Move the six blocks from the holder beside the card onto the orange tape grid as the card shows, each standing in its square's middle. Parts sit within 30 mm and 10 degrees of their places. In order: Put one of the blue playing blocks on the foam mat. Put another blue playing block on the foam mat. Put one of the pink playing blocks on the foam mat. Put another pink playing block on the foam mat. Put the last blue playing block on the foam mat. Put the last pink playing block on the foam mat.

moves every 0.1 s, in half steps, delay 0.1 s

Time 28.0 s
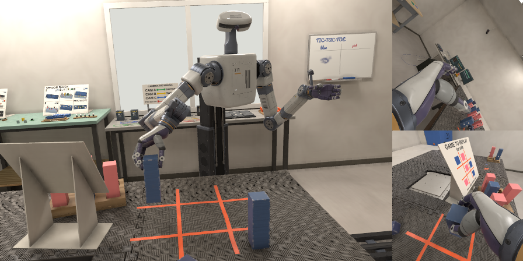C514 R461585472507582444401499487042t515517624i521574626m504574625r488574621l472569609e449570575 L645540588454484413411501547096t515512623i521394624m504394625r487393622l472396602e615602697

R507558488501500498500t502528493
R503548495r500496499
R501536498t502527494i500485497
R501524498
R500512500
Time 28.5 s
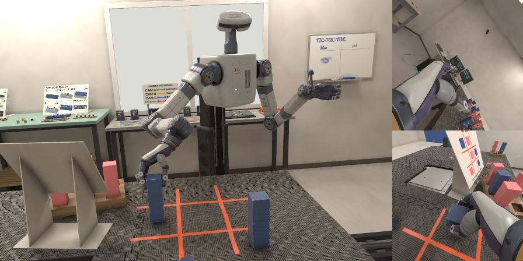C514 R462598470507582444401500487042t515516624i521574626m504574626r487574622l472569609e451573575 L645540588454484413412501547096t515512623i521394624m504394625r487393622l472396602e615602697

hold
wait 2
Rt500521496i499489498m500494498r500498500
R500500500t500507499i500496499m500498499r500499500
R500498500t500499500i500501500m500501500r500501500l500501500
R500492500t500497500i500503500m500503500r500503500l500504500
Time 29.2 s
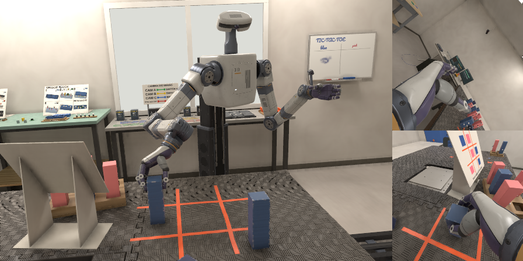C514 R462598470507582444401500487045t516515625i521574626m504574625r487574622l472569609e451573576 L645540588454484413411501547096t515512623i521394624m504394625r487393622l472396602e615602697

R500480500t500496500i500505500m500505500r500505500l500506500
R500464500t500486499i500517499m500516499r500515500l499521500
R496446503t500485500i500517500m500517500r500517500l500520499e487480491
R489432508t500490500m500512500l501514498e481474492
R470420518499498502500t500497500l501506498
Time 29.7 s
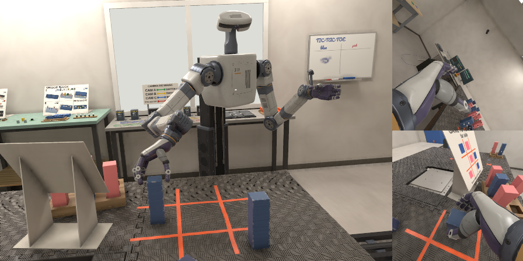C514 R461588471507582444401500487079t515499624i521593626m504593625r487592622l472592608e449570574 L645540588454484413412501547096t515512623i521394624m504394625r487393622l472396602e615602697

R454418532500496500500t500501500
R433430546498494499500i500499500
R417450558e471510564
R407474564497494501500e474518579 L500500500
R403486566497494501500e480522584
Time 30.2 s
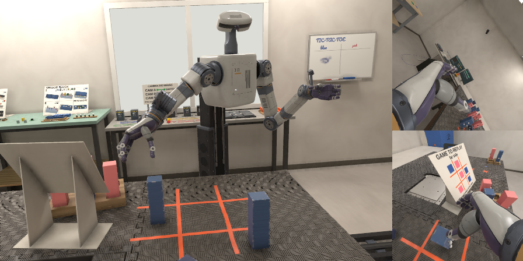C514 R442573484510581443402500483078t515500624i521593626m504593625r487594622l472594607e443570586 L645540588454484413412501547096t515512623i521394624m504394625r487393622l472396602e615602697

R403496566497494501500e488524586
R401500567496494500500e493520585
R403502566496492500500e495514581
R403502566498492499500e495510577
R403502566498494499500e495504570
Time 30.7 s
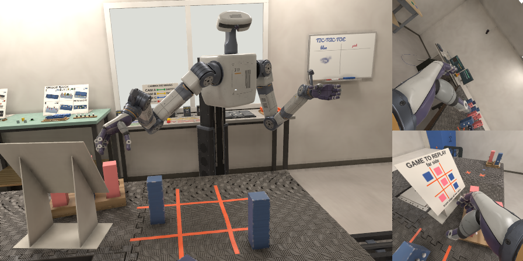C514 R421573499514580442403500477078t515500624i521593626m504593625r487594622l472595607e441574607 L645540588454484413412501547096t515512623i521394624m504394625r487393622l472396602e615602697

R402502566497494501500e497500566
R403504566497494501500e497496562
R406506566497496501500e498494555
R414510559498498499500e496492546
R424512553498498499500
